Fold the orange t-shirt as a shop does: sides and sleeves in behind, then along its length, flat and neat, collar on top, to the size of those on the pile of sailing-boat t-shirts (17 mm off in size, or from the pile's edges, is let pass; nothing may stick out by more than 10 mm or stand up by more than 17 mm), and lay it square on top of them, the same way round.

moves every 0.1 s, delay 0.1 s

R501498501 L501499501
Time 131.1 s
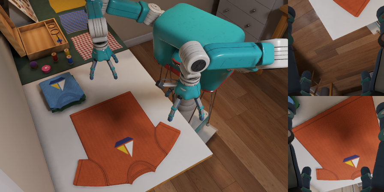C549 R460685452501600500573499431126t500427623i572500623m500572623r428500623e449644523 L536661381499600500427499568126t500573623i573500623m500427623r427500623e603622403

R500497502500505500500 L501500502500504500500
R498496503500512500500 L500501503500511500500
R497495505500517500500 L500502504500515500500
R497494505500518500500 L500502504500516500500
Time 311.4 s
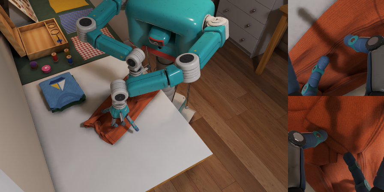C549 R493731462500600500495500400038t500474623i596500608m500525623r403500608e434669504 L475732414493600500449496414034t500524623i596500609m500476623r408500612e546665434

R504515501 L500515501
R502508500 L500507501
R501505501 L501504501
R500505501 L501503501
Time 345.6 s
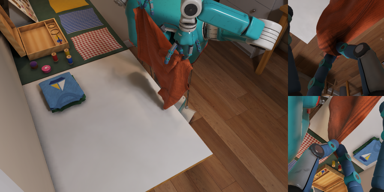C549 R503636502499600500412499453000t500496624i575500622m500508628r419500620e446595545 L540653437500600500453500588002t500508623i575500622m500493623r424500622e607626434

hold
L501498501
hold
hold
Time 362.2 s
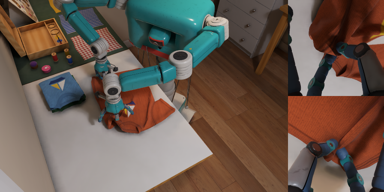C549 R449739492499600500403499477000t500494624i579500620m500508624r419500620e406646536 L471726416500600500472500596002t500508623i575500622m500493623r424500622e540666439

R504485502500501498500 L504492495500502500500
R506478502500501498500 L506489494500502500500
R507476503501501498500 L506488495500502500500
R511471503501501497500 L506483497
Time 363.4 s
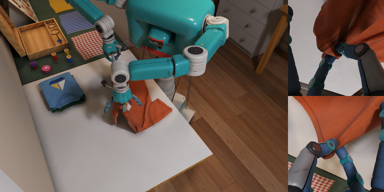C549 R467708496513599503403513479000t500494624i576500622m500508624r420500620e409631542 L482706415500600500475500597002t500508623i575500622m500493623r424500622e552653431

R524480506500500497500 L522482505
R527483506 L525484506500501499500
R530487507501500498500 L529487507500501498500
R532490507 L531490507501500497500
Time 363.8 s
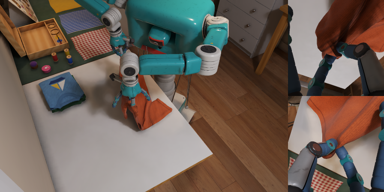C549 R477700499517599503404517479000t500494624i576500622m500508624r420500620e413626539 L491700417500600500476500597002t500508623i575500622m500493623r424500622e562649427

R531490507500500498500 L531490507501500496500
R531490507500500498500e518488488 L531490507501500496500
R529490507500500498500 L529489507500500497500
R520493505 L520492505
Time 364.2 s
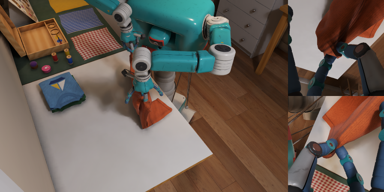C549 R491696501519598504404520479000t500494624i576500622m500508624r420500620e420622533 L505696420505600501476500597002t500508623i575500622m500493623r424500622e574646425

hold
hold
hold
hold
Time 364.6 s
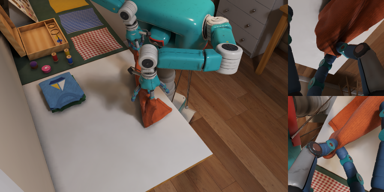C549 R496695502520598504404521479000t500494624i576500622m500508624r420500620e423620531 L509694421506600501476501597002t500508623i575500622m500493623r424500622e578645424

hold
hold
hold
hold
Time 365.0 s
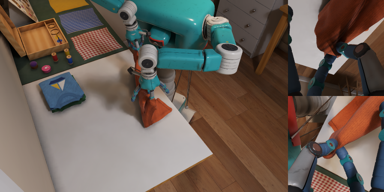C549 R496695502520598504404521479000t500494624i576500622m500508624r420500620e423620532 L510694421506600501476501597002t500508623i575500622m500493623r424500622e578645424

hold
hold
hold
hold
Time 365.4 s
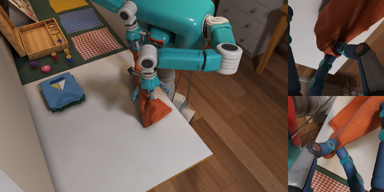C549 R496695502520598504404521479000t500494624i576500622m500508624r420500620e423620532 L509694421506600501476501597002t500508623i575500622m500493623r424500622e578645424

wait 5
R500516501 L499516501e500504499
R497532500 L496532500
R487533498 L488534497
R479526496 L479526496500500501500
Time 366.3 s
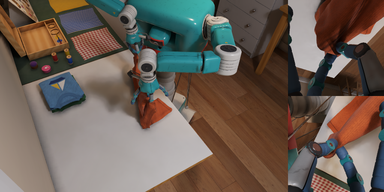C549 R495702502520598504404521479000t500494624i576500622m500508624r419500620e423623529 L509701421506600501476501597002t500508623i575500622m500493623r424500622e577647424

R475522496 L475522496
R475522496 L475522496500500502500
R474522495 L474523495500500503500
R473523494 L473523495499500503500
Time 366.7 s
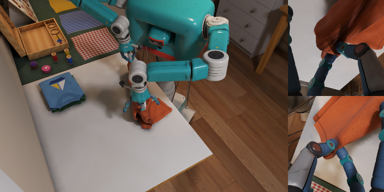C549 R485713500520598504404521479000t500494624i576500622m500508624r419500620e416631531 L499713419505600501476500597002t500508623i575500622m500493623r424500622e567654425

R472523495 L472523495499500503500
R472522495 L473522495499500504500
R474519495e490513508 L475518495499500504500
R475517495e492509508 L475514496499500505500
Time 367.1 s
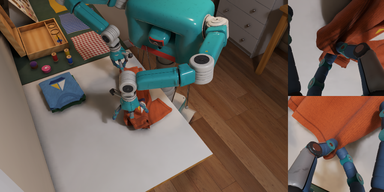C549 R473724498520598504404521480000t500494624i576500622m500508624r419500620e410639535 L487723416501600500476500597002t500508623i575500622m500493623r424500622e557662428

R476515496e492510508 L476512496498500505500
R475514496 L476512495498500505500
R475512496 L475510495499500505500
R475510495 L475508496499500505500
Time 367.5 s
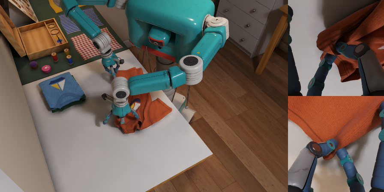C549 R462731495520598504404521479000t500494624i576500622m500508624r419500620e406643538 L476730414494600498476500597002t500508623i575500622m500493623r424500622e548667433

R476508495 L475506496499500505500
R478507496 L477506496499500504500
R487504498 L486504498499500503500
R496501500
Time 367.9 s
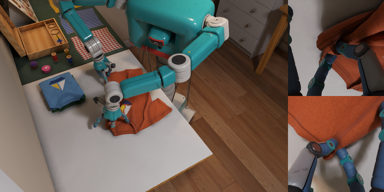C549 R451736493520598504404521479000t500494624i576500622m500508624r419500620e403647542 L465733412487599498476499597002t500508623i575500622m500493623r424500622e537671441

L501498499
hold
hold
L500498501
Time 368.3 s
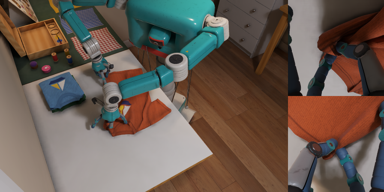C549 R450736493520598504404520479000t500494624i576500622m500508624r419500620e403647543 L463734411486599497476500597002t500508623i575500622m500493623r424500622e536672442

hold
hold
R498499500 L497498500499500502500
R496499499501500500500 L493497499499500504500
R495499499 L492497499499500504500
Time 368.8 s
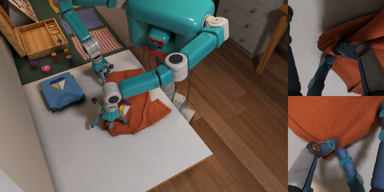C549 R450736493520598504404520479000t500494624i576500622m500508624r419500620e403647543 L463734411486599497476500597002t500508623i575500622m500493623r424500622e536672442

R495500500 L492498499499500504500
hold
L499498500500500501500
hold
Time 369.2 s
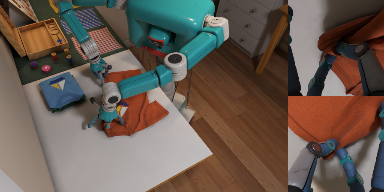C549 R448737492520598505404521480000t500494624i576500622m500508624r419500620e402648543 L459733410480598495476500597002t500508623i575500622m500493623r424500622e535672443

hold
R499498500m500486492 L501499499
R497498500t500503497i505500497m500494495r493500496 L501499497t500499498i506500497m500503497r495500497
R496499499t500488499i511500494m500509498r488500492 L501499497t500511500i514500492m500489500r487500493
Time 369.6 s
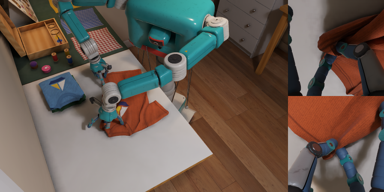C549 R448737492520598505404521480000t500494624i576500622m500508624r419500620e402648543 L459733410480598495476499597002t500508623i575500622m500493623r424500622e535672443

R497499500t500479499i517500489m500520499r490500493 L502498497t500519500m500479501r484500491
R497499500t500477499i514500490m500522500r490500492 L502498496t500519500i515500490m500478501r486500491
R497498500t500486500i510500492m500516501r493500494 L502498495t500512500i511500492m500485501r492500494
R497499500i507500495r497500497 L501499497
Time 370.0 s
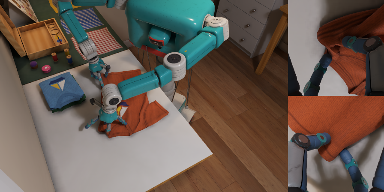C549 R446737492520598505404521480024t500481623i587500615m500517623r410500614e402648544 L460733408480598495476499597026t500521623i587500616m500482623r411500615e534672444

R496498500i504500497r497500498 L501498497t500501500r496500497
R492492499r497500498 L502492495
R489485498t500502500m500498500r497500497 L503484493m500501500
R493478499m500499500 L505477496t500499500m500501500r498500498
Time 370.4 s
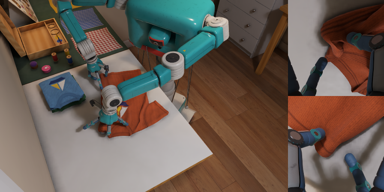C549 R443735491520598505404521480045t500471623i596500609m500529623r405500610e402648545 L460732406480598496476499597044t500529623i596500608m500472623r406500610e533672445

R500474500t500501500 L508473500t500499500
R504472501t500501500m500499500r497500498 L510472502t500496499i499500501m500506498r499500499
R505473502e503484506 L512473501500499500500t500498500i499500500m500501500r498500498
R510478505499500502500 L522478498501493499500t500497499m500505498r498500498
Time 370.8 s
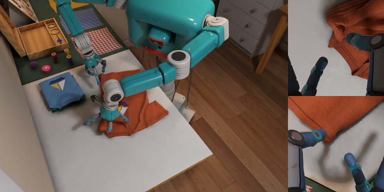C549 R442727491520598505404521480042t500473623i596500609m500528623r406500611e402643549 L463724405480598495476500597042t500528623i596500608m500472623r406500610e539666440

R516484508499500504500t500501500m500499500r499500499 L534483493502487497500t500501500m500499500
R519486509499500505500 L540485490503484496500t500500501i502500498m500499501r497500497
R519486509499500505500 L540486490503483496500i502500498
R519486509499500504500 L540487491503484496500i502500498
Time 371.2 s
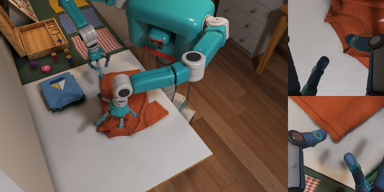C549 R447719493516599503404517479040t500473623i596500609m500527623r403500608e404637549 L474715403483598495463499593037t500526622i593500612m500476622r406500611e552660431

R520486508499500504500t500502500m500499500 L540487490503484496500t500499500i504500497m500501500r498500498
R520486509499500504500t500501500 L540486490503484496500i506500495m500501500r497500497
R520486509499500504500 L540486490502484496500
R519486509499500505500t500499500 L540486491502484495500i503500497
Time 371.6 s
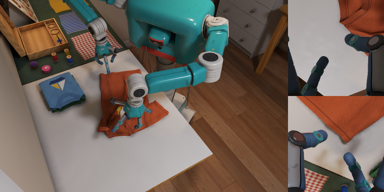C549 R456712497509600502403509479038t500475623i596500609m500526623r403500608e407631547 L493709398491599496439497579038t500526623i594500611m500474623r407500611e566656425

R519487509499500505500t500499500 L540486491503483495500
R519487509499500504500t500500499 L539486490503483496500
R518487508499500504500t500501500 L537487491502485497500
R512491505 L524491495502491498500
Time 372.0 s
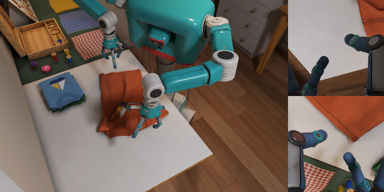C549 R464707501502600500402502479038t500474623i596500609m500526623r403500608e411626544 L511704393498600498421499561037t500525623i596500608m500475623r406500611e578652423

L508496499501497499500
hold
R499499501
Re502497500 B500500499
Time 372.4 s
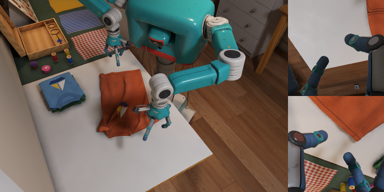C549 R467705502500600500402500479037t500475623i596500609m500525623r403500608e413623543 L517702392500600500416500554037t500525623i596500608m500475623r406500611e582651423

B500500490
B500500473
L499499501 B500500455
B500498445
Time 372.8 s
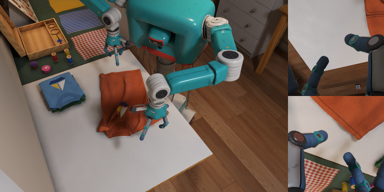C549 R466705504500600500402500482037t500475623i596500609m500526623r403500608e414622547 L512702392500600500418500557037t500525623i596500608m500475623r406500611e578651421

R499499501 L499499501 B500496442
B500494444
B500492454
B500490471
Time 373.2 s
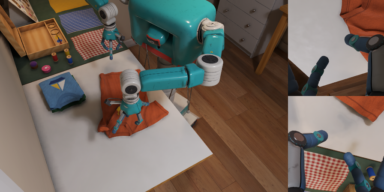C549 R461705516500600500400500499037t500475623i596500609m500526623r403500608e417623567 L488702398500600500429500570037t500525623i596500608m500475623r406500611e558651415

R501499499 B500488489
R502499499 L503498499
hold
R501498501
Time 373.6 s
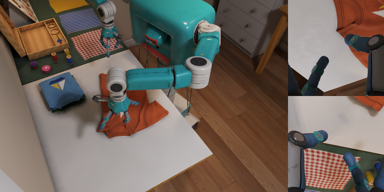C549 R459705519500600500400500505037t500475623i596500609m500526623r403500608e419623572 L479702400500600500433500574037t500525623i596500608m500475623r406500611e550650413

hold
hold
hold
hold
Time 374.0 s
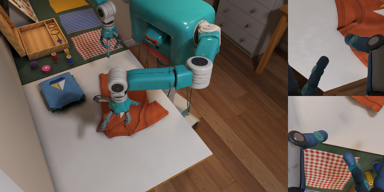C549 R459705518500600500400500504037t500475623i596500609m500526623r403500608e418623571 L480702399500600500432500574037t500525623i596500608m500475623r406500611e551650413

hold
hold
R504502491500499500500t500505500m500495500 L498503503500493500500t500495500m500505500r497500497 B500500500
R508506481500498500500 L496507506500486500500
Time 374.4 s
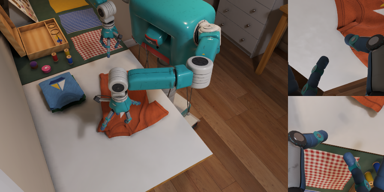C549 R459705518500600500400500504037t500475623i596500609m500526623r403500608e418623571 L480702399500600500432500574037t500525623i596500608m500475623r406500611e551650413

R508509475500497500500t500505500 L494510506500483500500t500495500m500505500
R510507477500497500500t500505500m500495500 L495508507500483500500t500495500m500506500
R510506479499497500500t500505500m500495500 L494507509500483500500t500495500m500506500
R508508478500498500500t500505500m500495500 L493510507500484500500t500495500m500506500r497500497
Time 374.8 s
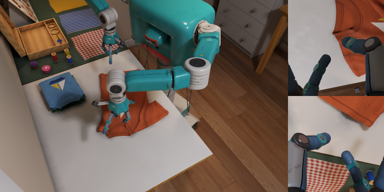C549 R463709508500600500400500500026t500481623i596500609m500521623r403500608e420625560 L478706402500600500417500556026t500520623i596500608m500480623r407500611e549652413

R508508477500498500500t500505500m500495500 L493510506500483500500t500495500m500506500
R509507477500497501500t500505500m500495500 L495509507500483500500t500495500m500506500
R509507478499497501500t500505500m500495500 L495508508500483500500t500495500m500506500r497500497
R509508478499497500500t500505500m500495500 L494509507500484500500t500495500m500506500
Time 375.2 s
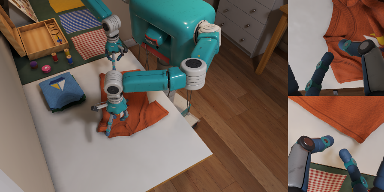C549 R466712500500600500400500497016t500486623i596500609m500516623r403500608e423628549 L475710404500600500407500536015t500514623i596500608m500486624r407500611e547654414

R508507477500497500500t500505500m500495500e511507479 L494509507500484500500t500495500m500506500
R508507477500497500500t500505500m500495500 L495508507500483500500t500495499m500507499
R509507477t500505500m500494500 L495508507500483500500t500494500m500506499
R509508477499498500500t500504500m500494500 L495509507500483500500t500498499m500504498
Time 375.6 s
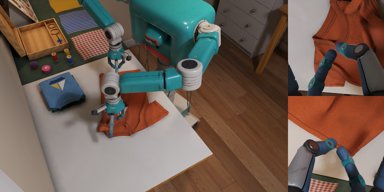C549 R470716489500600500400500492004t500493624i596500609m500510624r403500608e428632540 L472715407500600500400500509001t500508623i596500608m500493624r407500612e544656415

R509507477500497500500t500502499 L495509506500483500500t500495497i498500502m500508495r498500498
R509507477500497500500t500505497i499500501m500493496r502500501 L495508506500484500500t500495497i495500504m500508496r501500501
R510507477499497500500t500508495i495500504m500488493r505500504 L495509507500484500500t500496498i495500504m500507497
R509509478499497500500t500505498m500493496r505500504 L494510507500484500500i495500504
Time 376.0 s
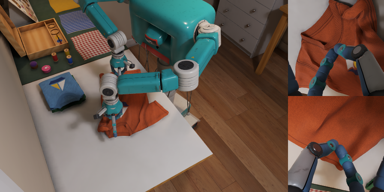C549 R473720478500600501401500489000t500496624i596500609m500506624r404500609e433637532 L470720410500600500401500484000t500505623i595500609m500496623r408500612e541658416

R507516480t500505498i495500504m500494497r504500503 L493516507500488500500i495500503r501500500
R505524482i495500504r504500503e513519483 L492523509500492500500i496500503
R505529483t500504498i495500504m500494497r504500503e513521484 L492526510500494500500i496500503
R505527485 L492524508500495501500m500506497r503500502
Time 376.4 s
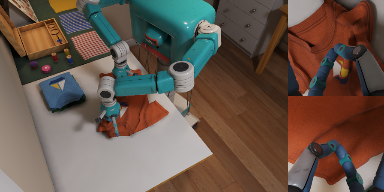C549 R476728469500600500401500486000t500496624i591500613m500506624r409500613e438645524 L466727413500600500406500466000t500506623i589500614m500496624r410500614e537662418

R503519492m500495496r503500502 L495517505499497500500
R501509497t500503497i499500500r502500502 L498508502t500497498m500505497
R500505500t500506496m500492495 L500503501500500500500
R501505501t500509495i498500501m500487493r504500503 L501503500t500495497m500508495
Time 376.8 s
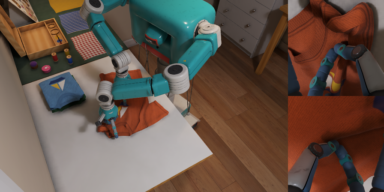C549 R477737465500600500401500486000t500497623i587500616m500506623r412500615e441651520 L464735415500600500408500461000t500506623i587500616m500496624r413500615e534666420

R501506501i494500503m500487493r505500503 L500504500t500492495i497500502m500512492r503500502
R500505501t500509496 L499504499i494500503r506500503
R500503501i494500503r505500503 L494501496499500502500t500491496i494500503m500512493r506500503
Ri496500502r505500503 L488500492499500503500i494500503r506500503
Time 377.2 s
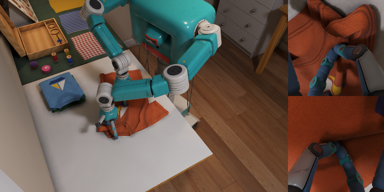C549 R478739465500600500401500486000t500498623i582500618m500505623r417500618e441653520 L464738415500600500408500461000t500505623i585500617m500497623r415500617e534668420

R500502501i497500502m500487493r505500503 L485499491499500503500i496500502r504500502
Ri497500502 L486499491498500502500i496500502
Ri497500502 L486499490498500503500i496500502r503500502
Ri497500502 L485499490498500503500r503500502
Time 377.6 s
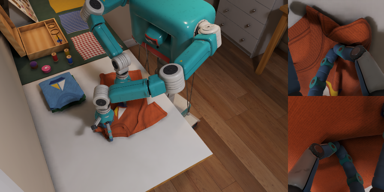C549 R478739465500600499401500486000t500498623i578500620m500506623r421500621e441653520 L458738411496600498408496461000t500504623i579500620m500496623r421500620e529669423

L486499490498500503500r503500502
L485498491498500503500
L485499490499500503500r502500501
L485499490499500503500
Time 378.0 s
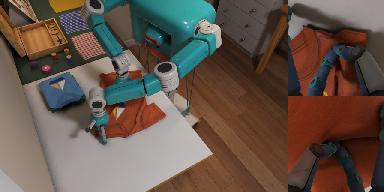C549 R478739465500600499401500486000t500498623i576500622m500506623r422500621e441653520 L451738407492600496408491461000t500504623i576500621m500496623r424500622e524671428

L488499492
L489499493498500502500
L491499494
L495499497
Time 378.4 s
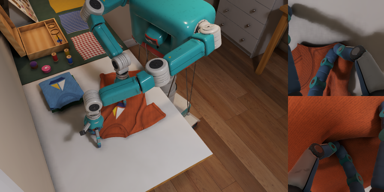C549 R478739465500600499401500486000t500498623i576500622m500506623r422500621e441653520 L446738403489599494409487461000t500504623i576500621m500496623r425500622e516674437

hold
hold
L501499499500500500500
hold
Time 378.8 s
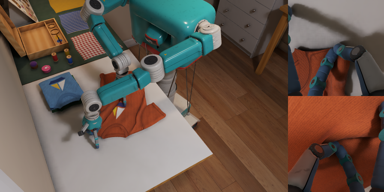C549 R478739465500600499401500486000t500498623i576500622m500506623r422500621e441653520 L444738402488599493409486462000t500504623i576500621m500496623r425500622e512675444

L500497499
L499483496500500501500e510490486
L501470494499500501500e515481475
L512469489500504499500t500496497i505500498m500508495r495500497
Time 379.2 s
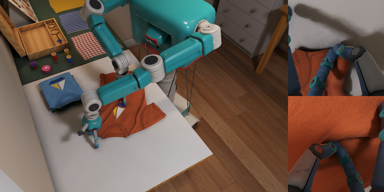C549 R478739465500600499401500486000t500498623i576500622m500506623r422500621e441653520 L444735401487599493409485462000t500504623i576500621m500496623r425500622e513674441

L522472487501508497500t500500499i513500493m500502498r487500493
L528477486501510496500t500511500i516500490m500488500r484500491
L529478485501510496500t500505500i514500491m500495500r486500491
L529477484502510496500t500510500i510500492m500488500r491500493
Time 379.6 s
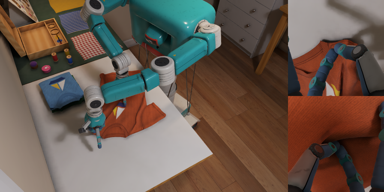C549 R478739465500600499401500486000t500498623i576500622m500506623r422500621e441653520 L450725397490599494406488469000t500506623i583500618m500495623r417500618e523665429

L526479486502509496500t500514500i506500495m500485500r494500495
L517487492501506497500m500486500r496500496
hold
Lt500503500
